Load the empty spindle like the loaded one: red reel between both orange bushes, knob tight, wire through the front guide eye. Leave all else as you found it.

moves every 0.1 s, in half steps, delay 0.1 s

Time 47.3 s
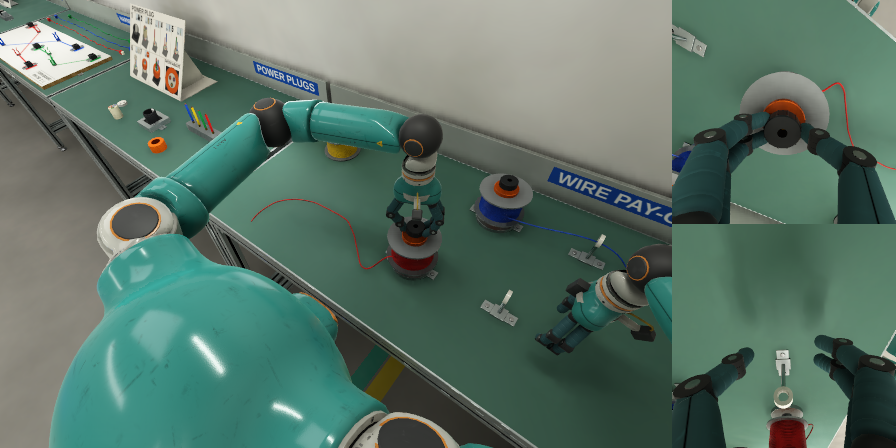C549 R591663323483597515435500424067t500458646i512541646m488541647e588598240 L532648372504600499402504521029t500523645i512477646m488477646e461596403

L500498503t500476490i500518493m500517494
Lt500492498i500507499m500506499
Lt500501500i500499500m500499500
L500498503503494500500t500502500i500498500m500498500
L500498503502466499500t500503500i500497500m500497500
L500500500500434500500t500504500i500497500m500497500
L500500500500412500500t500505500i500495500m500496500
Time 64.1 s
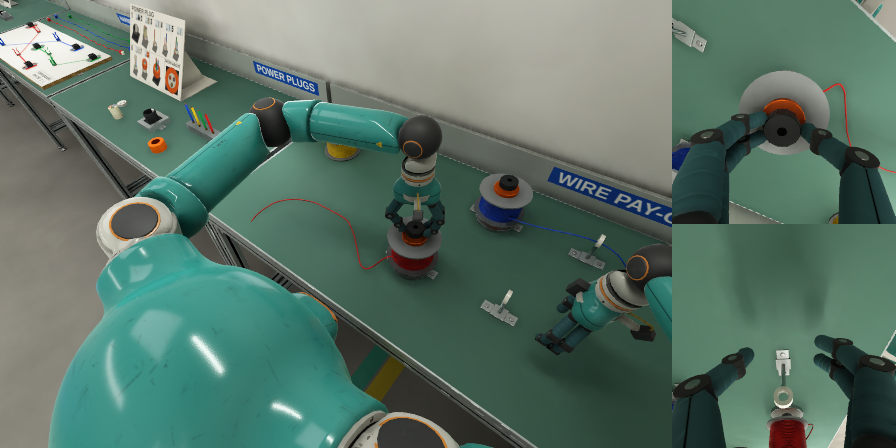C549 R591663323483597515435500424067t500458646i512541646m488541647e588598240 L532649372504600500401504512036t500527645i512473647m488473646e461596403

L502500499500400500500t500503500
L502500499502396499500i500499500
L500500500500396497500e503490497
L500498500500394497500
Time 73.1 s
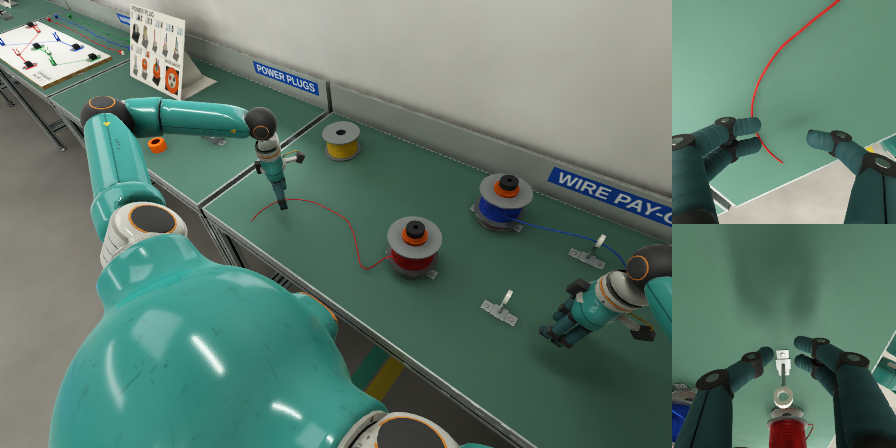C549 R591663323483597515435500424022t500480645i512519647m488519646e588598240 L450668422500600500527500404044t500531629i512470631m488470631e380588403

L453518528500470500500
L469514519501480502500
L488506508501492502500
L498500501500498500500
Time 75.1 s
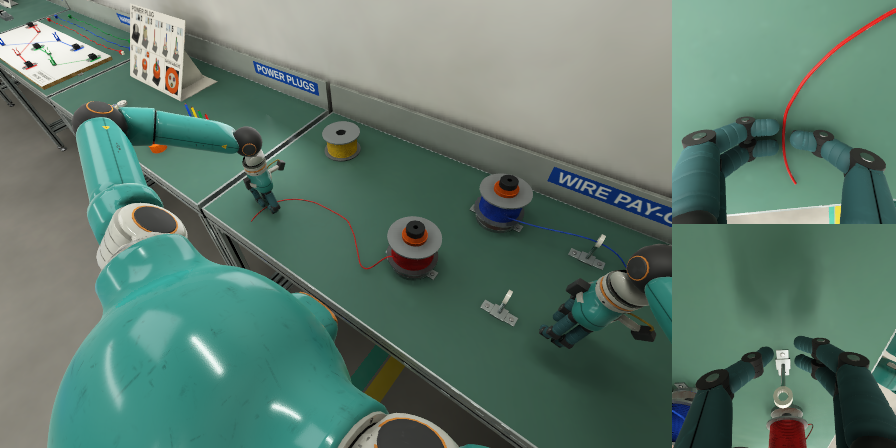C549 R591663323483597515435500424022t500480645i512519647m488519646e588598240 L438684428500600500561500420010t500514628i512487629m488487629e377590401

Lt500501502i500498502m500498502
L500504500t500497502i500503502m500503502
L500502500
Lt500496501i500504501m500504501
Lt500496500i500505500m500505500
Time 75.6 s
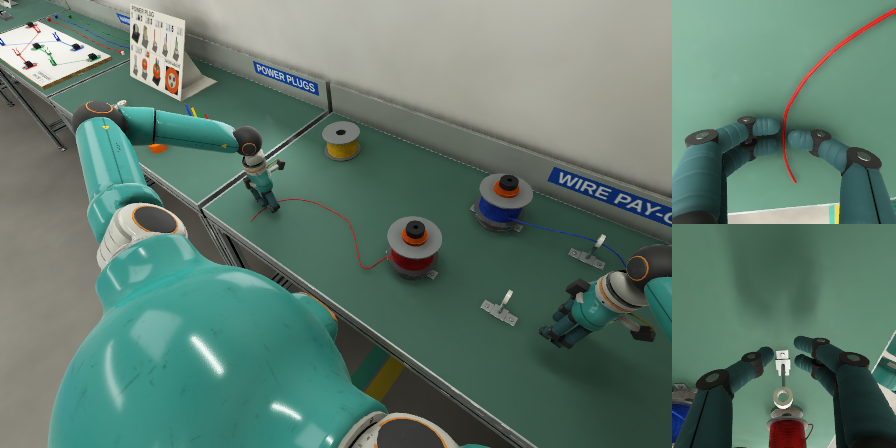C549 R591663323483597515435500424022t500480645i512519647m488519646e588598240 L438683428500600500561500420007t500512629i512488631m488489631e377590401

Lt500496500i500505500m500505500
Lt500497500i500505500m500505500
Lt500497500i500504500m500504500
Lt500501500i500501500m500501500
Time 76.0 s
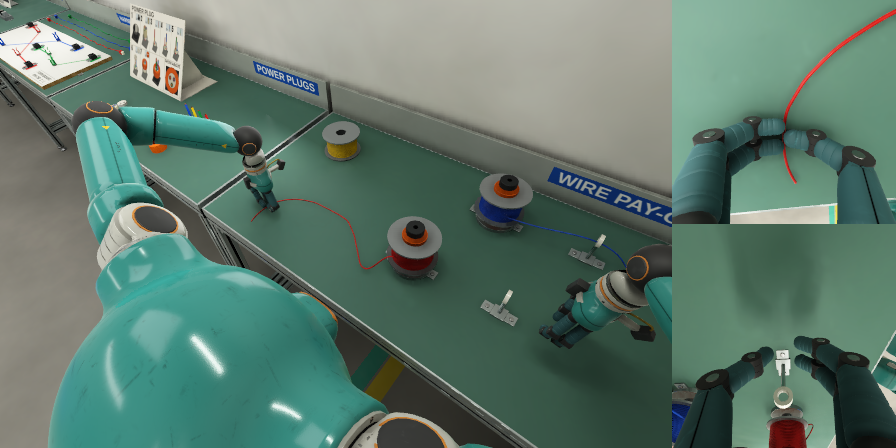C549 R591663323483597515435500424022t500480645i512519647m488519646e588598240 L438683428500600500561500420000t500508629i512493630m488494630e377590401

Lt500498499i500502499m500502499
Li500502499
hold
Lt500498499
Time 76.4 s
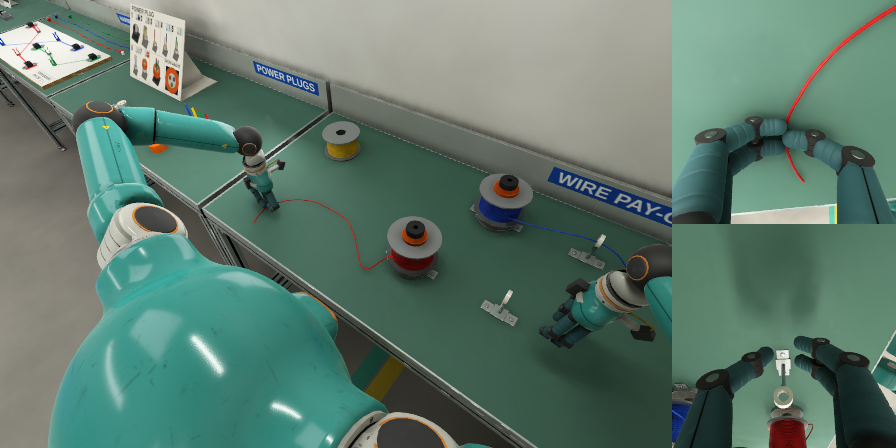C549 R591663323483597515435500424022t500480645i512519647m488519646e588598240 L438683428500600500561500420000t500507629i512494630m488495630e377590401

L499498498
L499490498
L500480500
L502476499
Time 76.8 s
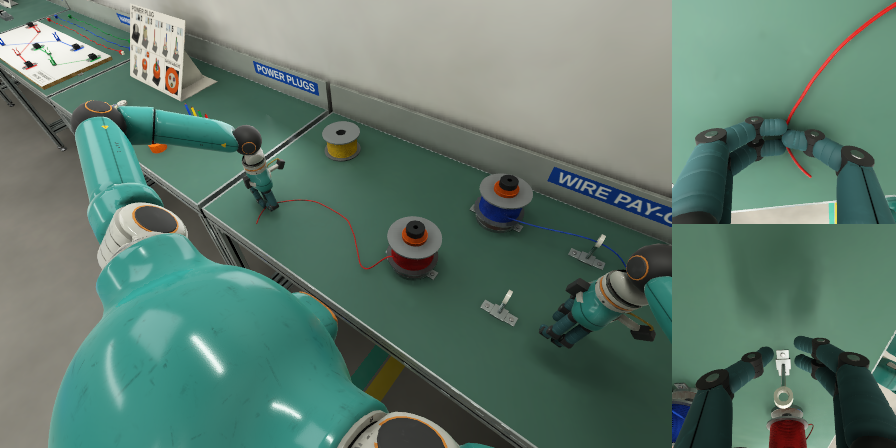C549 R591663323483597515435500424022t500480645i512519647m488519646e588598240 L438682428500600500560500420000t500507628i512495630m488495630e376589401

L500464500
L500446500
L500436500i500502499
L502440499
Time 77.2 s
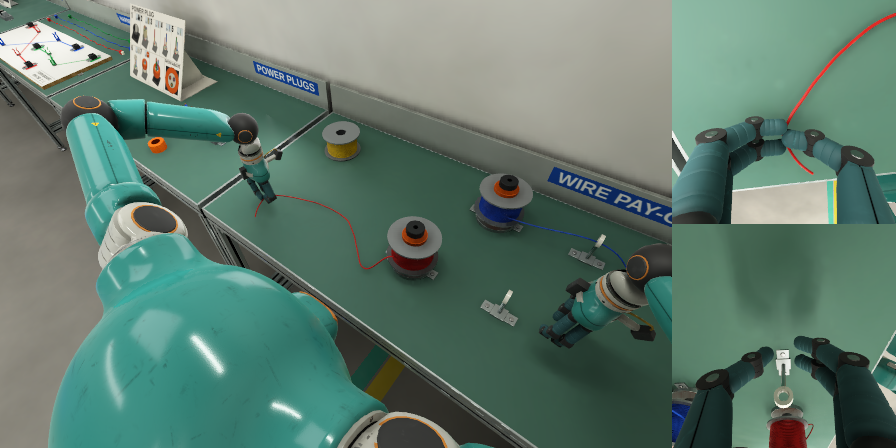C549 R591663323483597515435500424022t500480645i512519647m488519646e588598240 L438673428500600500560500420000t500507628i512495630m488495630e375586399

L500460500
L500484500
L500498500
hold
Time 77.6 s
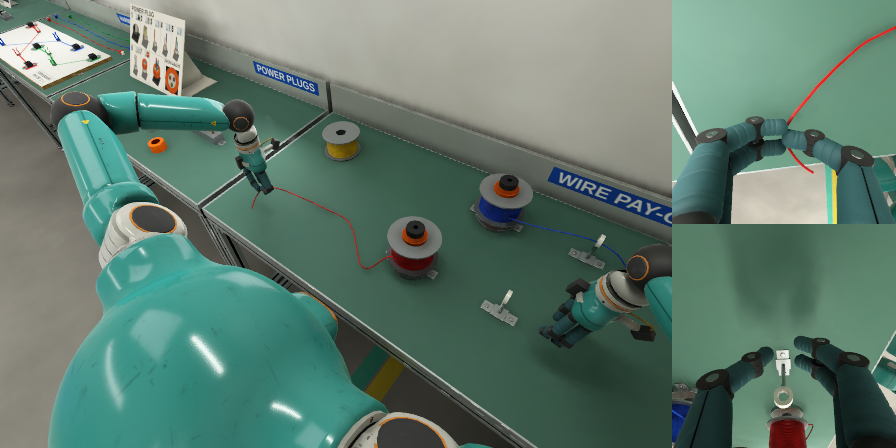C549 R591663323483597515435500424022t500480645i512519647m488519646e588598240 L438666428500600500560500420000t500507628i512495630m488495630e373582398

hold
hold
L520498477502494499500
L540496455502488496500
L555494439503486495500
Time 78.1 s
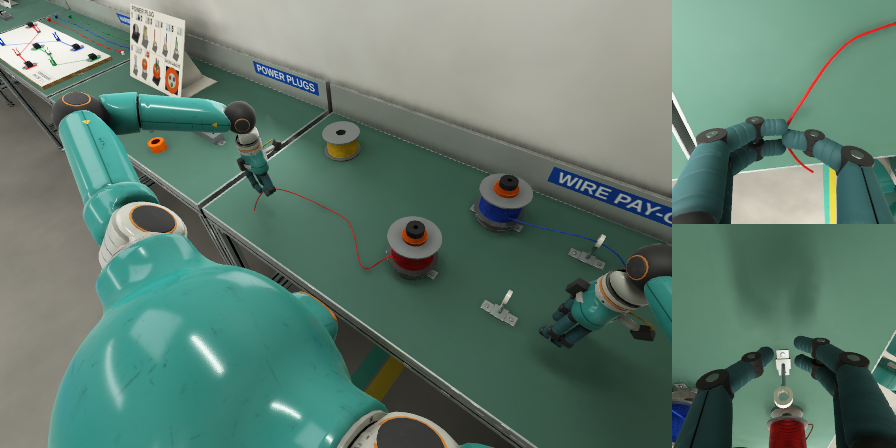C549 R591663323483597515435500424022t500480645i512519647m488519646e588598240 L441665425501600501563500422000t500507628i512495630m488495630e374583398

L560494432503484495500
L562494428503484495500
L563496426503482495500e535516522
Re500496500 L563496429503482495500
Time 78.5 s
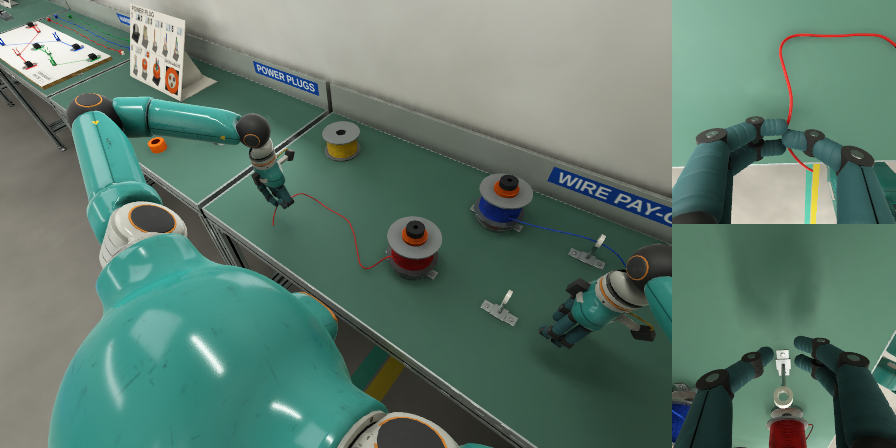C549 R591663323483597515435500424022t500480645i512519647m488519646e588598240 L453664410505600503571499430000t500507628i512495630m488495630e377585401

L563494429503484495500
L563490429502484493500
L563498426502482493500
L565494428503482495500
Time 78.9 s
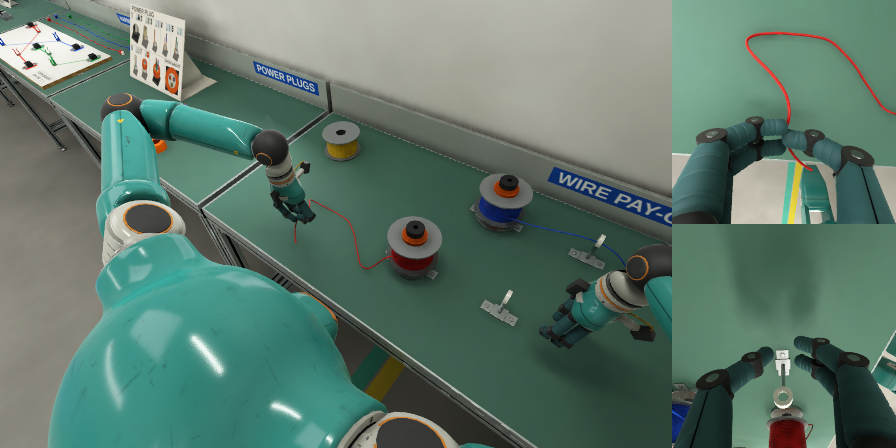C549 R591663323483597515435500424022t500480645i512519647m488519646e588597240 L467663394508599506579497439000t500507628i512495630m488495630e388590407

L562494428503482495500
L562494428502482493500
L562494428502482493500
L563494426503484495500
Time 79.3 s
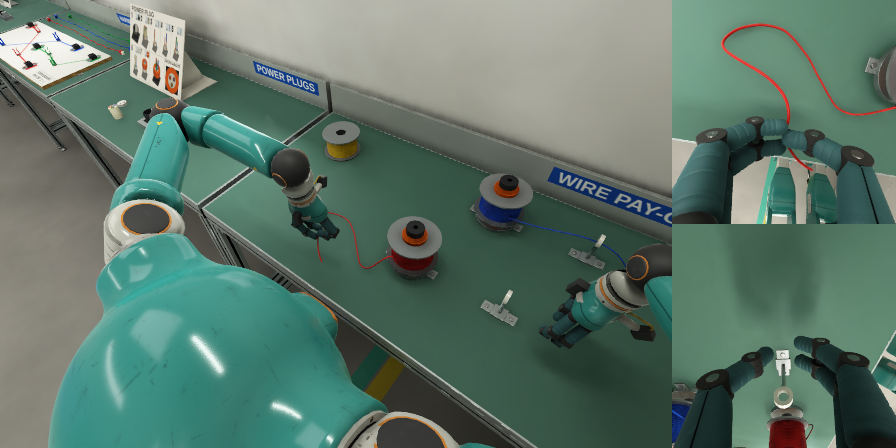C549 R591663323483597515435500424022t500480645i512519647m488519646e588597240 L480661379511599510586495450000t500507628i512495630m488495630e408598413

L565494428503484495500e625520497
L563494429503482495500e624514487
L563494429505482493500e622514476
L566494429505482493500
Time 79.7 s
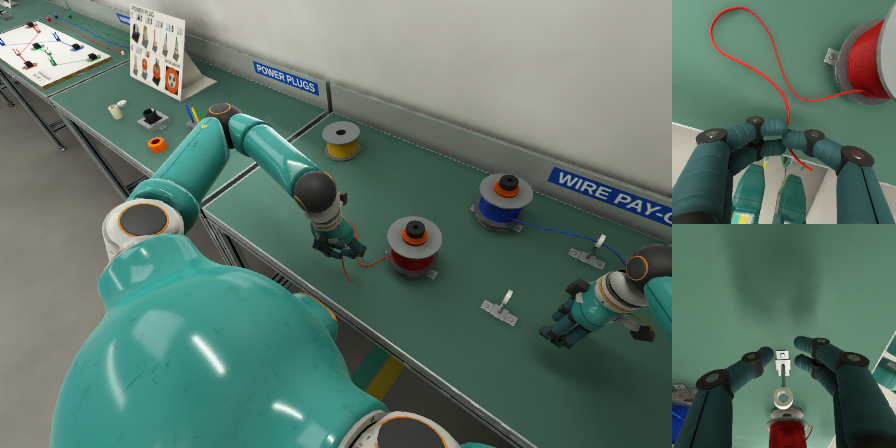C549 R591663323483597515435500424022t500480645i512519647m488519646e588598240 L494660363514598514592493461000t500507628i512495630m488495630e434603413

L567496431502482493500
L570498434502482493500
L574496438503484492500e596486448
L577498446503484492500e586468446
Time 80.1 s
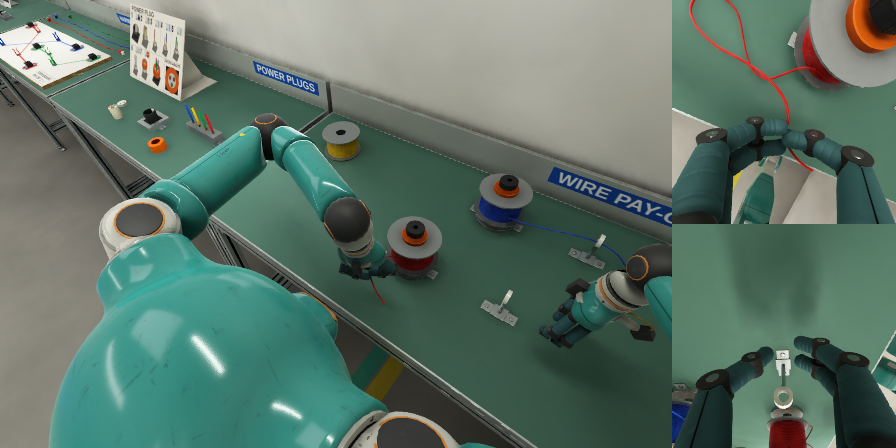C549 R591663323483597515435500424022t500480645i512519647m488519646e588597240 L508659349516597519596490473000t500507628i512495630m488495630e458606404

L581500453501484492500e573478447
L586504462501484492500
L590506475502484490500
L593506494502484490500
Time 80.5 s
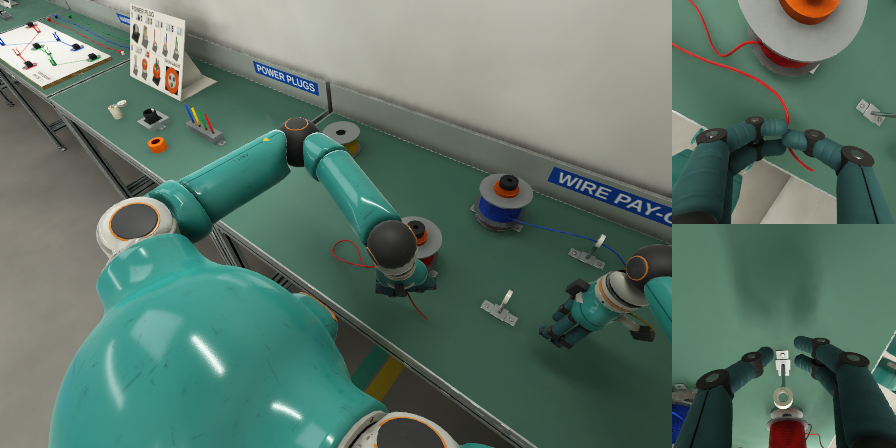C549 R591663323483597515435500424022t500480645i512519647m488519646e588597240 L526659339518596522598485485000t500507628i512495630m488495630e475602392

L590510509501486492500
L582512524501486492500
L573510535501486492500
L562508541502488490500
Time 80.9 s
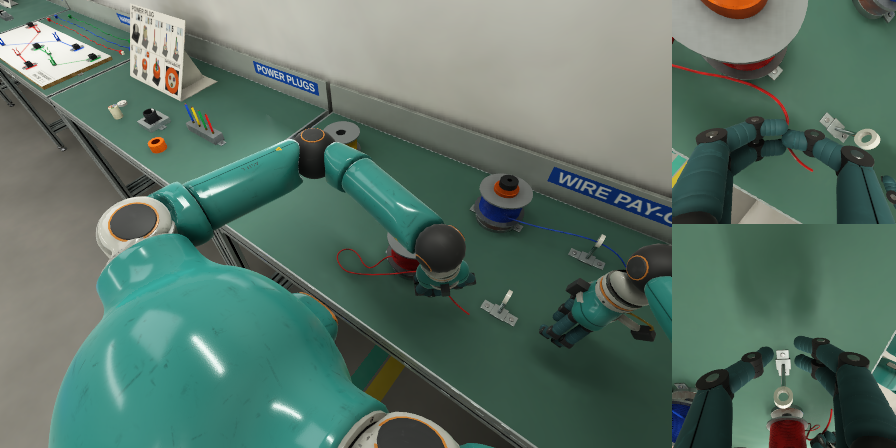C549 R591663323483597515435500424022t500480645i512519647m488519646e588597240 L545662342521594525598480496000t500507628i512495630m488495630e483603384

L552508542502488490500
L544508541501490492500
L536506535500492494500
L520504523
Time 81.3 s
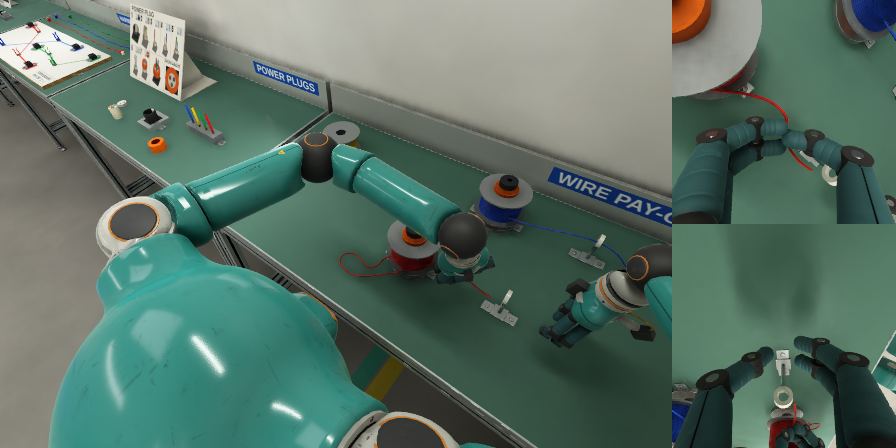C549 R591663323483597515435500424022t500480645i512519647m488519646e588597240 L556663351524593528597474504000t500507628i512495630m488495630e484604382

L507502508500498497500
hold
hold
hold
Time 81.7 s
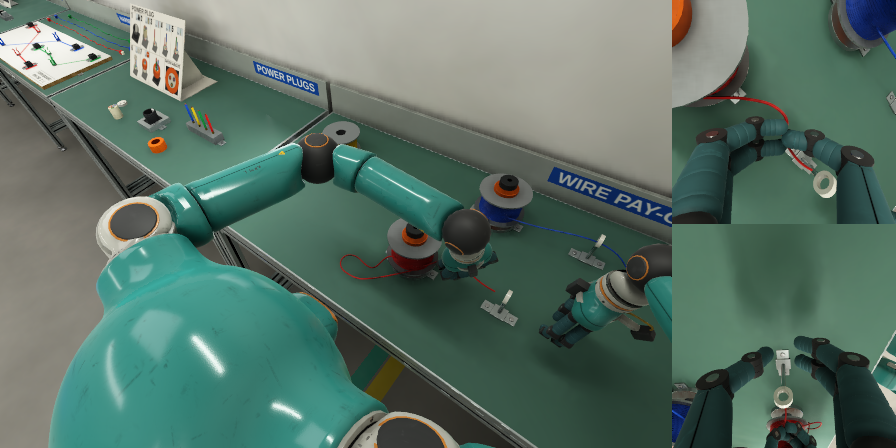C549 R591663323483597515435500424022t500480645i512519647m488519646e588597240 L558664353525593529596473506000t500507628i512495630m488495630e484604382

hold
L508494491
L514488483
L518490481
L517498486
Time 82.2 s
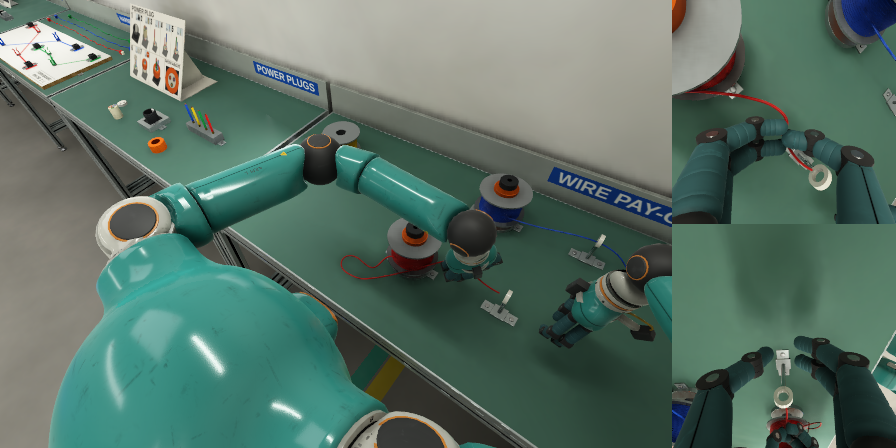C549 R591663323483597515435500424022t500480645i512519647m488519646e588597240 L560662350524593529596473506000t500507628i512495630m488495630e486603380

L518502490
L518504490
L521506487
L524506482
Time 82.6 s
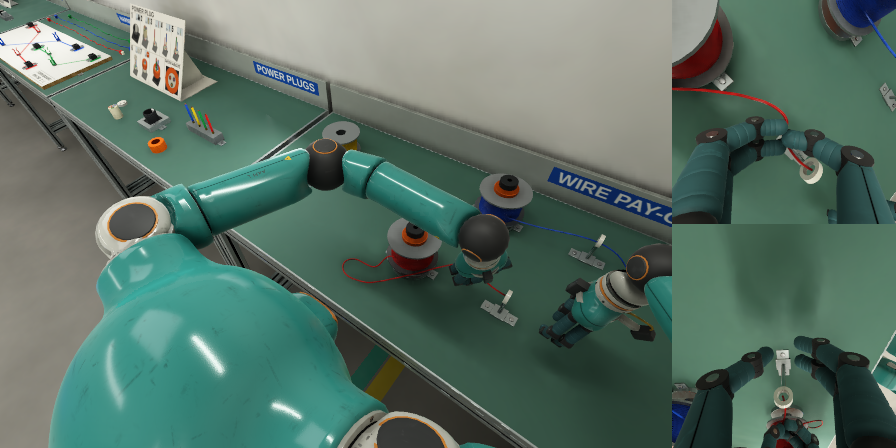C549 R591663323483597515435500424022t500480645i512519647m488519646e588597240 L564663348524593529596473506000t500507628i512495630m488495630e488603376

L527506479
L527508479
L526508478
L524506479
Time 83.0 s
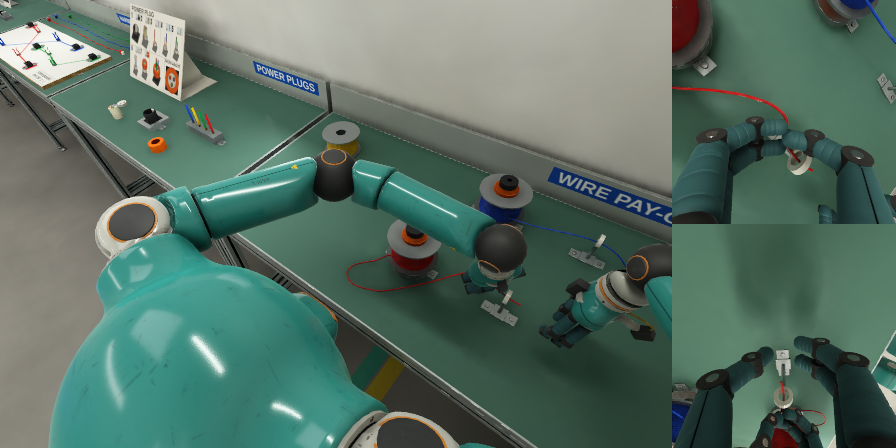C549 R591663323483597515435500424022t500480645i512519647m488519646e588597240 L569665344524593529596473506000t500507628i512495630m488495630e492604369

L515502487
hold
hold
hold
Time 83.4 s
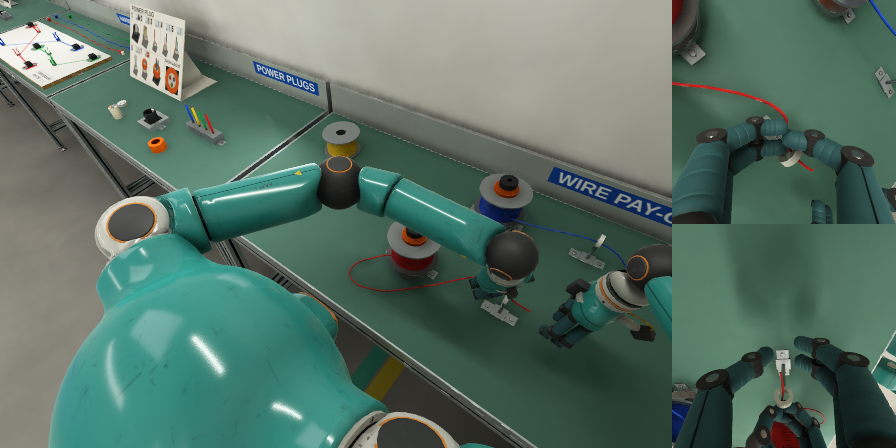C549 R591663323483597515435500424022t500480645i512519647m488519646e588597240 L572665341524593529596473506000t500507628i512495630m488495630e494604365

R492508515505494506500t500502499i500498499m500498499
R482514531509490513500t500509497i500493498m500493498
R478514535510488515500t500504499i500497499m500497499 L500502500
R478508530509492511500t500510497i500492498m500492498
